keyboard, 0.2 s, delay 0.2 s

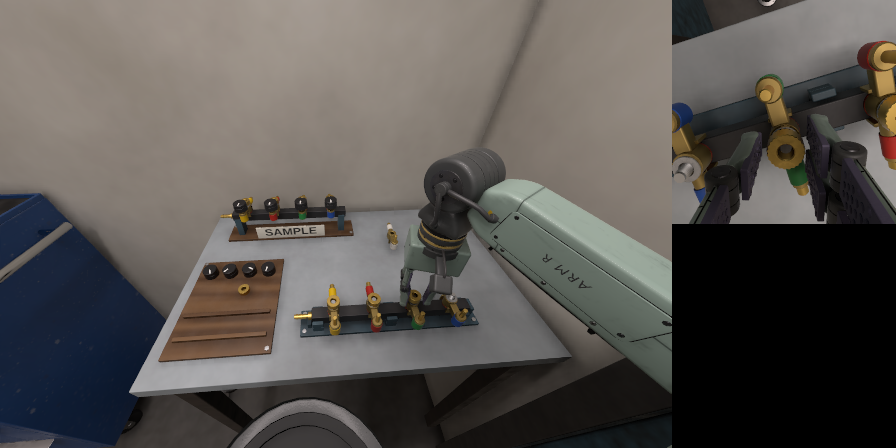R 156 382 247, -1 100 -1, -97 -1 23, 31. Base. Camera 468, 0 64 77, 100 0 0

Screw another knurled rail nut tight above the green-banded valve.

> e21 x11
